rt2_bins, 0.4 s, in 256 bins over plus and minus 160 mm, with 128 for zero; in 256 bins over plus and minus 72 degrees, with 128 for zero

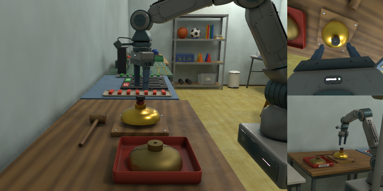R 583 -24 167, 1 0 -100, 38 -93 1, 75. Camera 573 872 338, 0 -97 -23, -100 0 0

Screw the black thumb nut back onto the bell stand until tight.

0 104 128 175 128 128 128 46
